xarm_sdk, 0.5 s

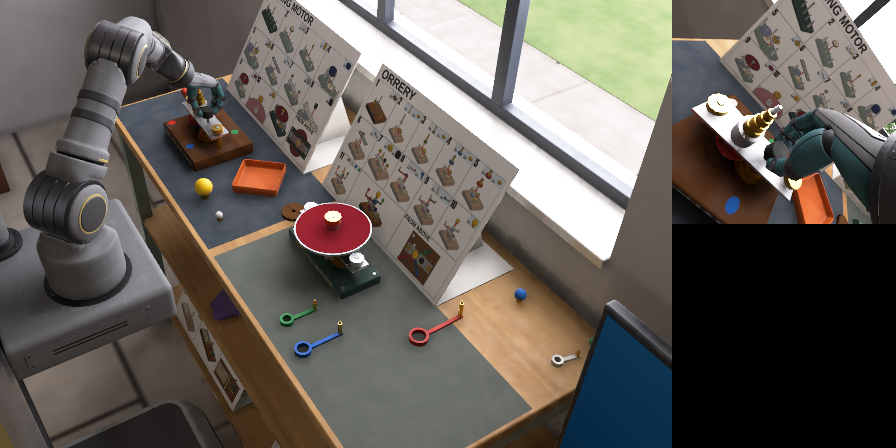R 452 389 104, 0 0 -100, 100 3 0, 20, tips 13 23 104, 20 56 105, 5 55 105. Base. Camera -42 -1007 1043, 38 64 -66, 86 -52 0
arm.set_servo_cartesian([451.6, 388.9, 103.6, -180.0, 0.0, 91.6])
arm.set_gripper_position(214)
arm.move_thumb(12.6, 22.6, 104.3)
arm.move_index(20.0, 55.6, 105.0)
arm.move_middle(5.1, 55.2, 105.4)
base.move(0.0, 0.0, 0.0)

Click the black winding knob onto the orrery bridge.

arm.set_servo_cartesian([451.7, 389.2, 99.2, -180.0, 0.0, 91.5])
arm.set_gripper_position(54)
arm.move_thumb(12.3, 37.7, 100.1)
arm.move_index(19.1, 50.1, 103.4)
arm.move_middle(5.2, 47.3, 102.5)
base.move(0.1, -0.1, 0.0)
